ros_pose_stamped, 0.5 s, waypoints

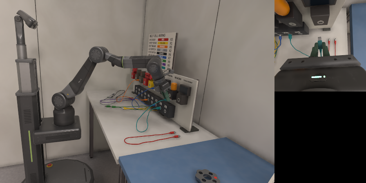R 657 -414 1033, 49 4 -87, 6 -100 -1, 14. Base. Camera 106 -1295 1328, 36 90 -25, 93 -35 7
pose: {position: {x: 0.6571, y: -0.4140, z: 1.0329}, orientation: {x: -0.967, y: -0.028, z: -0.254, w: 0.011}}
gripper: {position: 0.0137}
base: {forward: 0.0000, left: 0.0000, turn_left: 0.000}

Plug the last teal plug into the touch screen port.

pose: {position: {x: 0.6916, y: -0.4185, z: 1.0297}, orientation: {x: -0.966, y: -0.012, z: -0.257, w: 0.002}}
gripper: {position: 0.0002}
base: {forward: -0.0001, left: 0.0000, turn_left: 0.000}
